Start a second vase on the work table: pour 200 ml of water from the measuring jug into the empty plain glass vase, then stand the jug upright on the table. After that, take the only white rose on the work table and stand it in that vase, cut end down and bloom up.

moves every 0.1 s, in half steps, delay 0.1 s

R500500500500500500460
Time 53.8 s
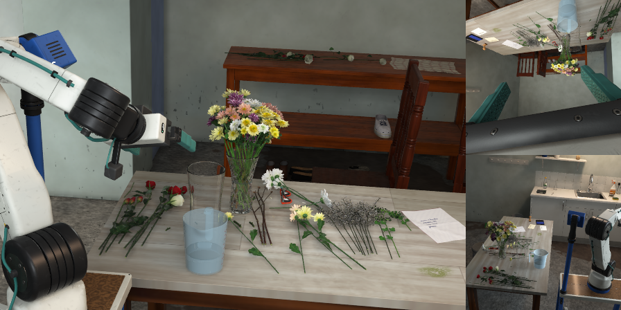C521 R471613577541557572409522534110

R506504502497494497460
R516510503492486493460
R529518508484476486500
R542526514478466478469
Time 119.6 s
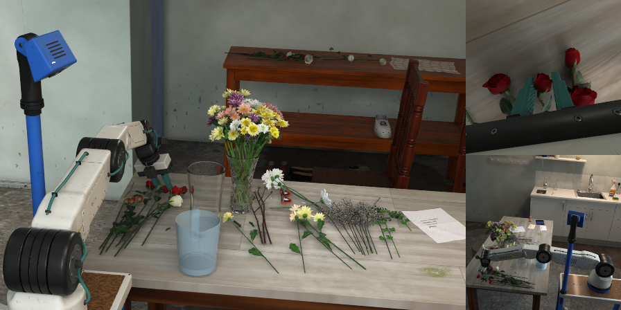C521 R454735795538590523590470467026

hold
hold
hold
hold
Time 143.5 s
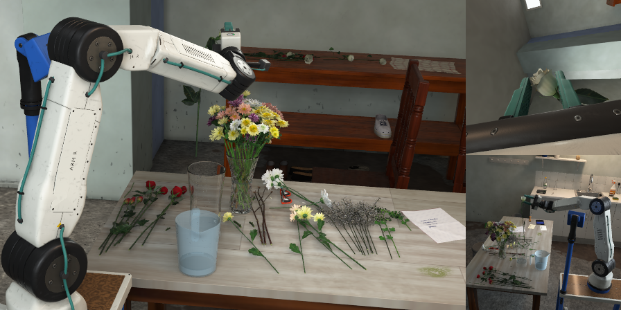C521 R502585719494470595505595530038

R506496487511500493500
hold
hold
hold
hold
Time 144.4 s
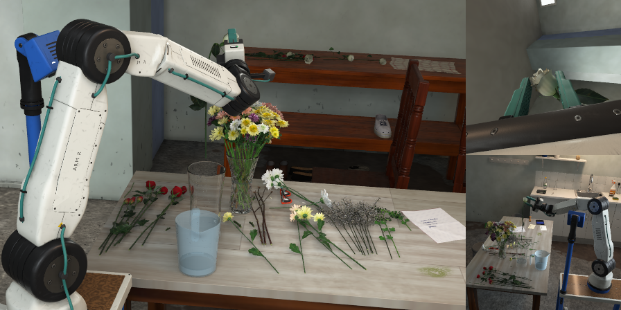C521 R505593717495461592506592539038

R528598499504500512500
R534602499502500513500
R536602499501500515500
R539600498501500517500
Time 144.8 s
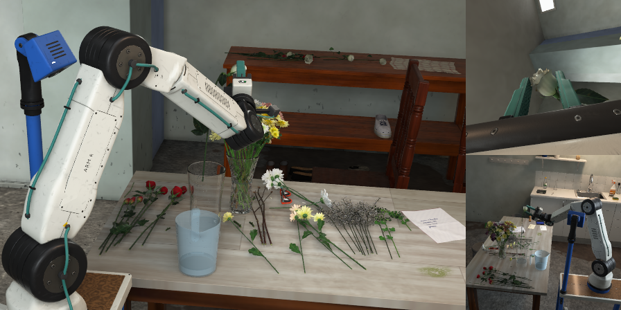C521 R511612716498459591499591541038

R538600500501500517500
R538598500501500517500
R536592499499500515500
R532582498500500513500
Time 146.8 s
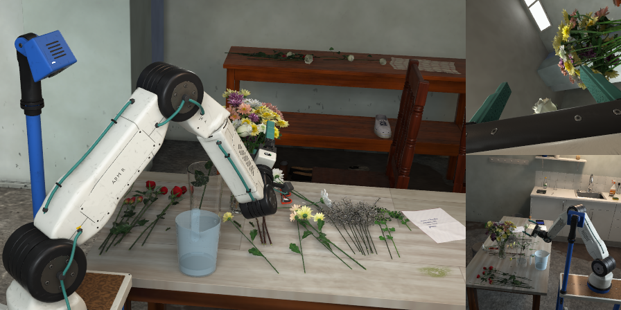C521 R528656716509459591475587542108

hold
hold
hold
hold
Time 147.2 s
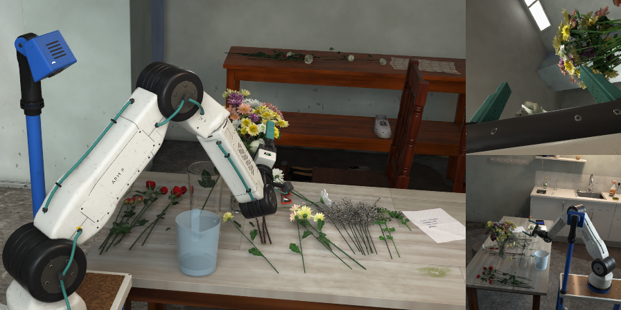C521 R528656716509459591475587542108

R501498498
hold
hold
hold
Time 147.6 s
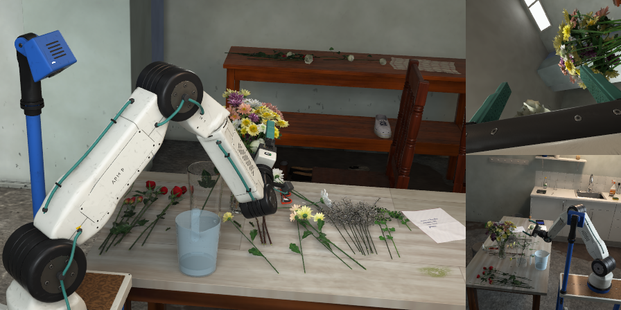C521 R528656716509459591475587542108

R498510487
R497520472
R495528452
R491534438
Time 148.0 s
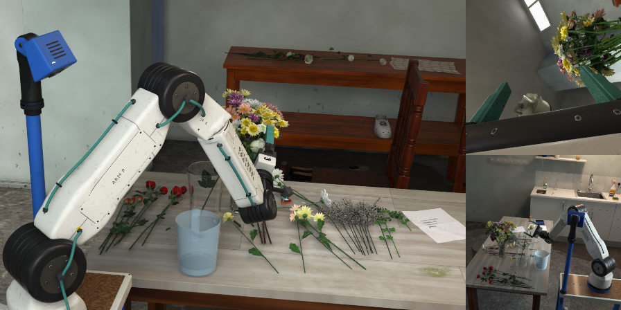C521 R527660710509459591475587542108

R492536428
R491536425
R492536423
R492536423
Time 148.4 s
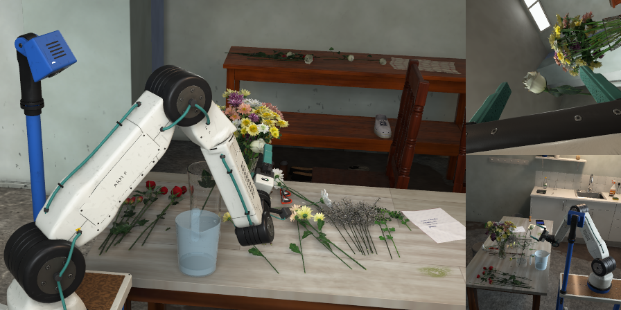C521 R525668693509459591475587542108

R493534426
R495532433
R495524450
R496516467
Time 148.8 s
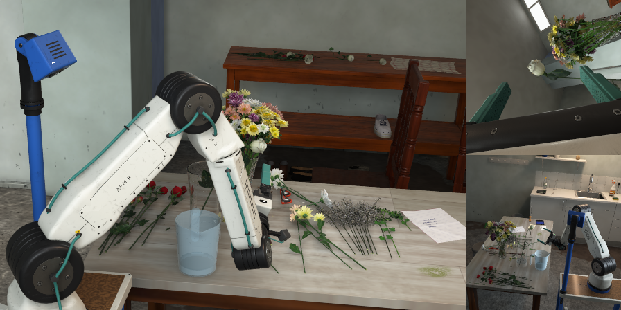C521 R524675679509459591475587542108

R497508484
R500502494
hold
hold
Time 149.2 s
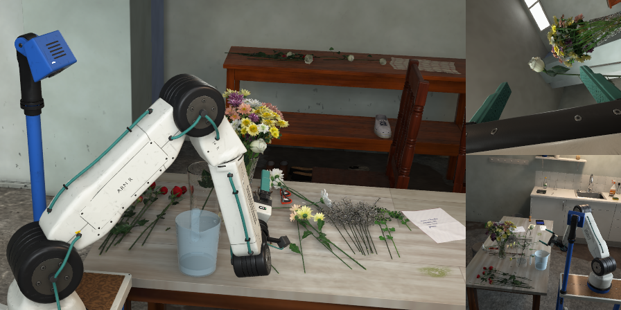C521 R523676677509459591475587542108

hold
hold
R499500502
hold
R499500502
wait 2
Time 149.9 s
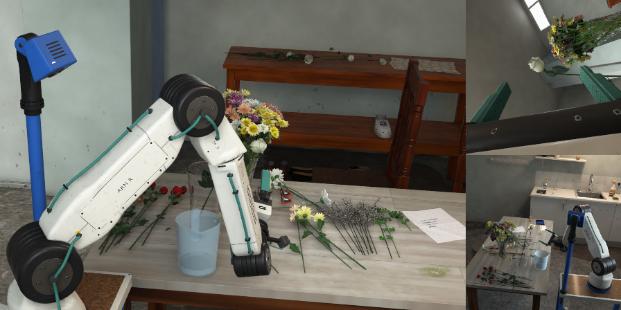C521 R523676677509459591475587542108

hold
hold
hold
hold
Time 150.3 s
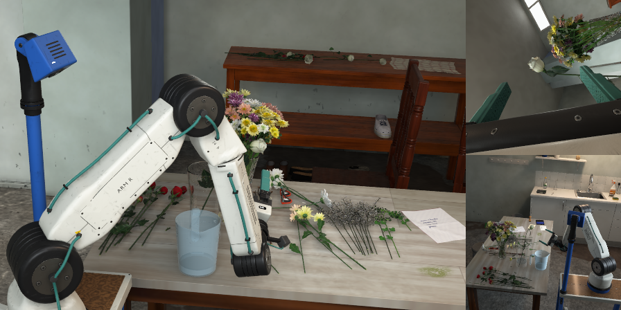C521 R523676677509459591475587542108

hold
hold
hold
hold
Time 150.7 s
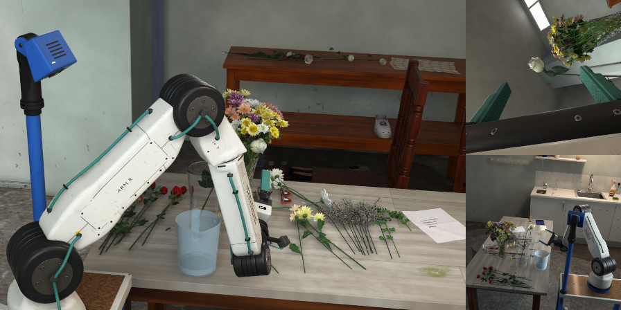C521 R523676677509459591475587542108

done
